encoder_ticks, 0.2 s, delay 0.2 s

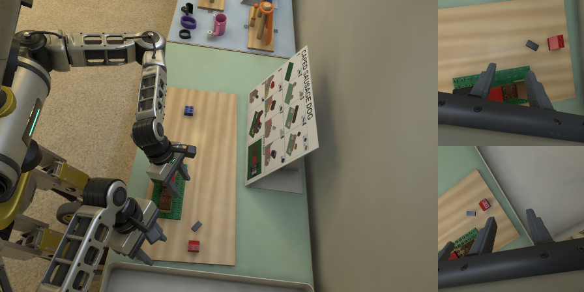R joints 98 60 -86 134 -105 99 97, 387 -236 202, 38 -18 -91, -43 -90 0, 48. L joints 85 19 -92 108 -119 77 67, 440 -31 117, 40 -20 -90, -44 -90 0, 47. Torso joints 325. Base. Camera 445 -465 947, 10 56 -82, 99 -3 11
3159,2731,1072,3577,857,3173,3154,48,3018,2259,1004,3281,691,2925,2813,47,325,0,0,2048

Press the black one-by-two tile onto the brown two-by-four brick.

3158,2731,1072,3577,857,3173,3154,48,2974,2142,985,3069,705,2800,2590,47,325,0,0,2048
